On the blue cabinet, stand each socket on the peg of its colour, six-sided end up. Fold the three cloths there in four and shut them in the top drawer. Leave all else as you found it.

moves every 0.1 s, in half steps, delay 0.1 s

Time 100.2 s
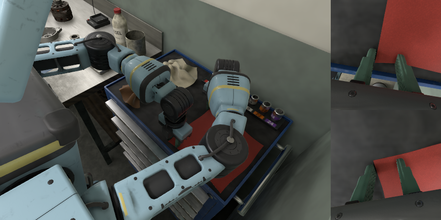C551 R555656373501600500568500427035e535599299 L512657338501600499568499427027e452592386

L500508503501500501509
hold
hold
L499508501
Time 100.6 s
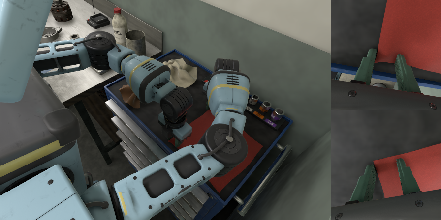C551 R555656374501600499568499427035e534599300 L512657339501600500568499427035e452592386

hold
R500506500501500501493 L499508501501500501494
hold
hold
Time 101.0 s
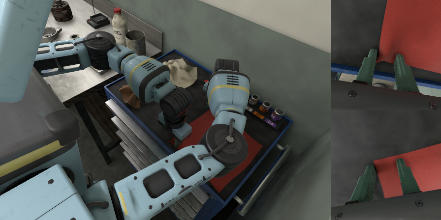C551 R555656374501600500568499427035e535599300 L512657338501600500568499427029e452592386

hold
R499506501500500503504
hold
hold
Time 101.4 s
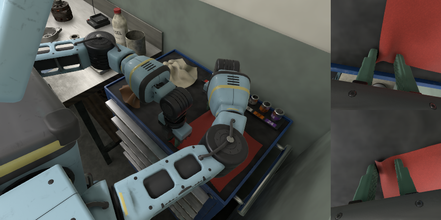C551 R555656374500600500568500426029e534599300 L512657338501600500568499427029e452592386

R500506500500500500500
R500506500500500500495 L499508501500500503495
hold
hold
hold
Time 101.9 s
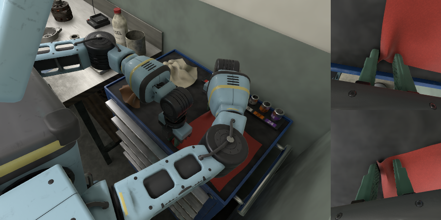C551 R555656374501600500568500426024e534599300 L512657338501600499568499427024e452592386

R499506501500500500495 L499508501501500501495
hold
hold
R499506501500498503500
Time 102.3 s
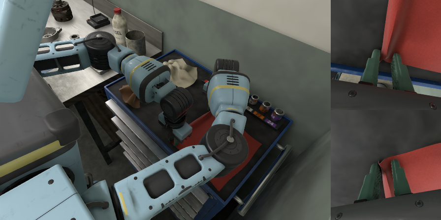C551 R555656374501600500568499426019e535599300 L512657338501600500568499427019e452592386

R499506501500498503494 L499508501501500501494
hold
R500506500
hold
R500506500500500500496 L499506501500500503495
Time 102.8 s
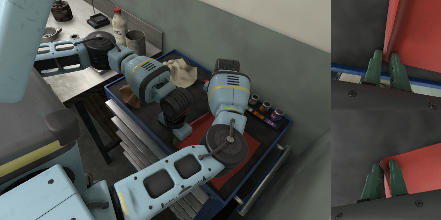C551 R555656374500600500568500427013e534599300 L512657338501600500568499427014e452592386

hold
hold
hold
R499506501499500501497 L499506501501500501497
hold
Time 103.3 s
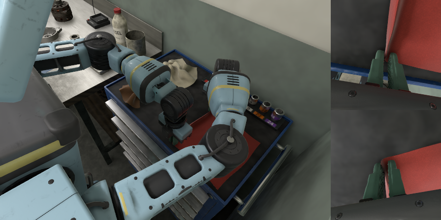C551 R555656374501600500568500427004e534599300 L512657338500600500568500427003e452592386

R500504500500500500504 L499506501500500500504
hold
R500506500501500501497
L499506501501500501495
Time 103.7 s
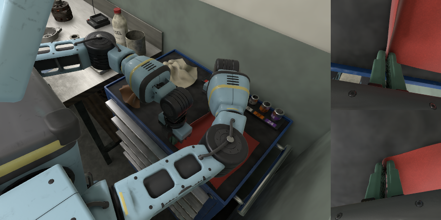C551 R555656374501600500568500427004e535599300 L512657339501600500568499427004e452592386

hold
hold
hold
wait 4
R499496501 L499498501
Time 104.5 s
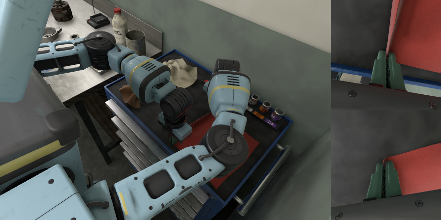C551 R555656374500600501568500427002e535599299 L512657339500600500568500427003e452592386

R497486503 L497488503
R492474509 L495474506
R488468513e495476511 L490466510
R481472520500500497500 L484472517
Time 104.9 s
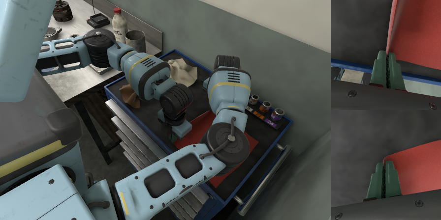C551 R554652375500600501568500427002e535598300 L511653339500600501568500427002e452591387

R474478528504500496500 L477480525
R466488536505500494500 L471486533499500501500
R462488544507500493500 L464486541
R456490549507500493500 L459490547e465486552
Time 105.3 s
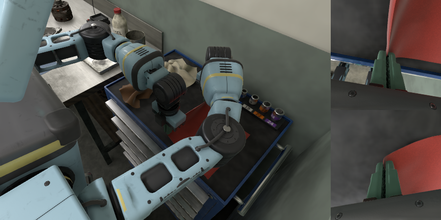C551 R547647383505600504568500427002e532595305 L505648347500600500568500427002e446587397

R455490551507500493500 L456492549
R453490550507500493500 L456490549
R455488548507500493500 L458486548
R458486545507500493500 L460484545
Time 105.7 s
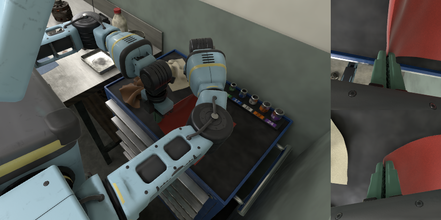C551 R538645393510599508568500427002e528594311 L496646356500600500568500427002e440585405

R462482544507500493500e474484531 L460484542
R463478542507500496500e473480529 L463480539
R462476541507500496500 L464476538
R463474539507500493500 L464472538
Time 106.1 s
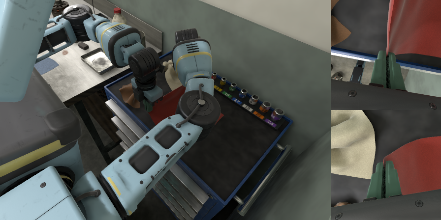C551 R528640404515598514568500427002e520590319 L487641367500600500568500427002e428583416

R464474538507500493500 L466474536
R470476532505500494500 L471476531e465480522
R475480526504500496500 L477480525
R482484519503500497500 L485484519
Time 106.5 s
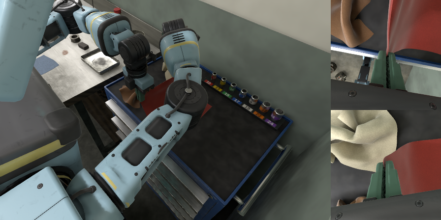C551 R521635411519596518568500427002e514587324 L480635374500600500568500427002e420579421

R488488513503500497500 L489488512
R495496506 L495494506
R499500501
hold
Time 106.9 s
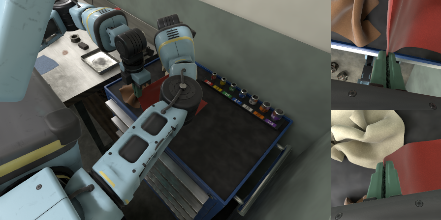C551 R519633413521596519568500427002e512586326 L479634375500600500568500427002e418578422

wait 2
R504500496499500501500 L504500496
R510498490499500504500 L510498490501500501500
R518496484499500504500 L515496484
R523496478499500504500 L521496478503500503500
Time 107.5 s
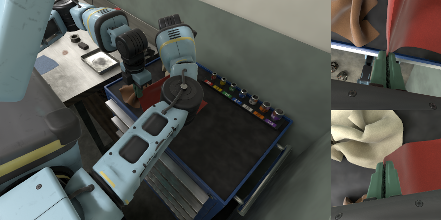C551 R521632411519596519568501427002e514586324 L480633374499600500568501427002e421578420

R526496472499498507500 L527496474503500503500
R529498469499498510500 L530498471504500504500
R532500469498500511500 L532500469506500503500
R532502469498500511500e529500472 L530504468507500504500
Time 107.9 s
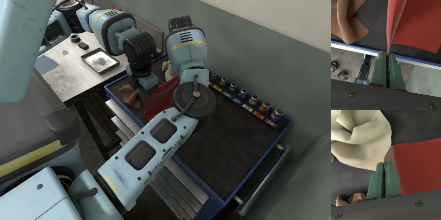C551 R527632405513598518569504427002e521587319 L486633368497600503568505427002e430577414

R530510471500498511500e530504468 L527510471506500505500
R530518471502498513500 L529520472507500507500
R529526472503498514500 L529526472507500507500
R530532474502498513500 L526532472507500507500
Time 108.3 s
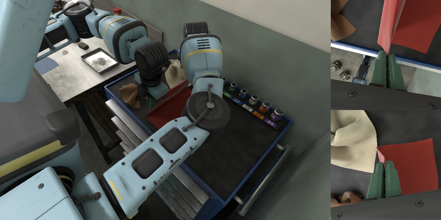C551 R533634399504598518569511428002e527590312 L493636361492599508567512427002e439578405

R529532475502498513500 L526532475509500505500
R525532477502500513500 L523532475509500505500
R523532475503500511500 L522532474506500505500
R523534475505500510500 L522534477506500505500
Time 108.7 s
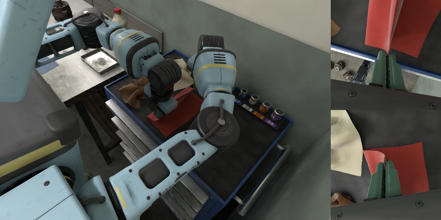C551 R539641394495598519568517429002e530594307 L498642356488598514567518428002e445581398

R522534480505498510500 L521534478506500505500
R521534481503498508500 L519534480506500505500e524512457
R516530483503500506500 L516530483504500504500
R514526485503500506500 L514524485504500501500
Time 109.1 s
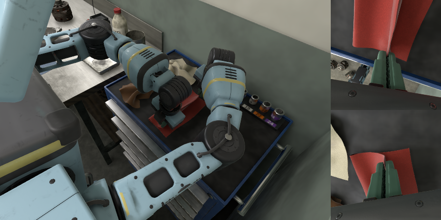C551 R544649388488597522567525430002e534601301 L503650351483597518566525429002e452585386

R510520490502500504500 L510518490504500501500
R507514493500500503500 L505514494
L503508497
hold
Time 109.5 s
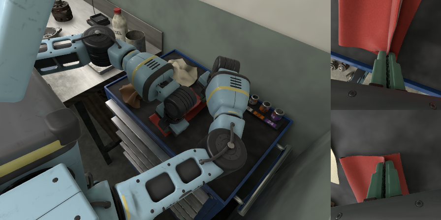C551 R546653386485596523567527430002e534603299 L505654349482596520565527430002e454587383

hold
R500500500500500500510 L500500500500500503510
R501500501501500501507 L500500500500500503507
L500500500500500500500
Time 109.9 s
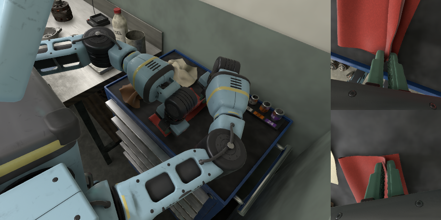C551 R546653386485596523566528431009e534603299 L505654349481596520565528429012e454587382

R500502500500500500497
R499502499500500500495
R500500500500500500506 L500500500500500500497
hold
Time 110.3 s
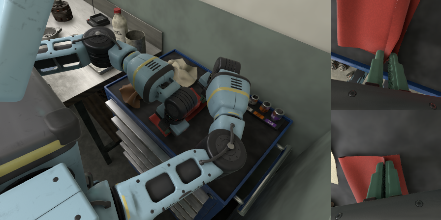C551 R546653386485596524566528431007e534603299 L505654349481596520565528430009e454587382

R500500500
hold
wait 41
R500500500500500500509 L500500500500500500508
hold
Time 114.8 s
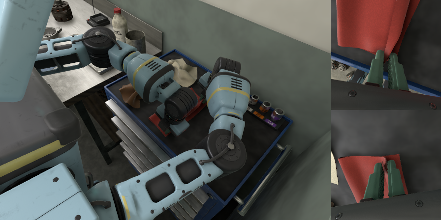C551 R546653386485596524566528431014e534603299 L505654349481596520565528430017e454587382

hold
hold
R500500500500500500509 L500500500500500500509
hold
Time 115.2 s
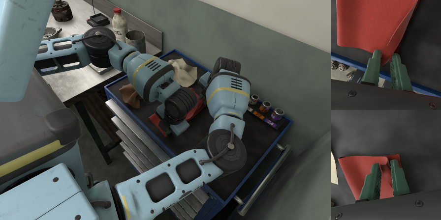C551 R546653386485596524566528431026e534603299 L505654349481596520565528430026e454587382

hold
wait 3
R503500497497500497500 L504500496497500497500
R507502493494500495500 L508502491494500495500
R511502488490502490500 L511504488490500490500
